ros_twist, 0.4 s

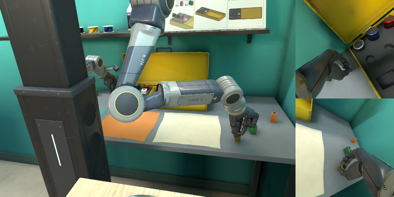R 178 -486 40, 4 -3 -100, 81 -58 5, 13, tips 15 31 124, 24 59 126, 6 59 125, -10 42 56, -22 42 51. L 508 161 43, 5 0 -100, -100 2 -5, 7, tips 15 -36 124, 25 -59 126, 7 -57 125, -10 -42 56, -22 -41 51. Base. Camera -551 -370 480, 88 27 -39, 26 -96 -6

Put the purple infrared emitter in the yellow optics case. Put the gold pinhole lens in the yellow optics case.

right_twist: {linear: {x: 0.015, y: 0.022, z: 0.110}, angular: {x: 0.00, y: 0.00, z: 0.09}}
right_gripper: {position: 0.000}
right_thumb: {thumb_x: 0.000, thumb_y: 0.003, thumb_z: 0.000}
right_index: {index_x: -0.001, index_y: -0.003, index_z: -0.001}
right_middle: {middle_x: 0.000, middle_y: 0.000, middle_z: 0.000}
right_ring: {ring_x: 0.001, ring_y: 0.004, ring_z: -0.001}
right_little: {little_x: 0.000, little_y: 0.000, little_z: 0.000}
left_twist: {linear: {x: -0.001, y: -0.001, z: 0.082}, angular: {x: 0.00, y: 0.00, z: 0.00}}
left_gripper: {position: 0.000}
left_thumb: {thumb_x: 0.000, thumb_y: 0.000, thumb_z: 0.000}
left_index: {index_x: 0.000, index_y: 0.000, index_z: 0.000}
left_middle: {middle_x: 0.000, middle_y: 0.000, middle_z: 0.000}
left_ring: {ring_x: 0.000, ring_y: 0.000, ring_z: 0.000}
left_little: {little_x: 0.000, little_y: 0.000, little_z: 0.000}
cmd_vel: {linear: {x: 0.000, y: 0.000}, angular: {z: 0.000}}
